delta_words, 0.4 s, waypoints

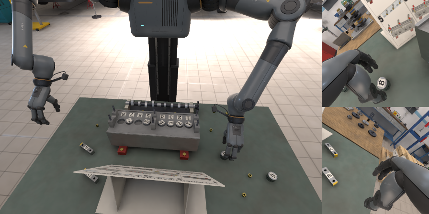R -500 519 492, 1 100 -1, -26 0 -97, 61, tips 16 8 124, 27 85 125, 6 85 125, -13 40 66. L 285 645 392, 0 100 0, 9 0 100, 60, tips 16 -8 124, 27 -85 125, 6 -85 125, -13 -40 66. Base. Camera 704, -1 69 72, 100 2 0

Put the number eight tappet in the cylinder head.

R right 0 open 1t500500500i500500500m500500500r500500499 L right 3 down 25 near 5 close 10t501495500i499505500m500505500r500500500 B500500500
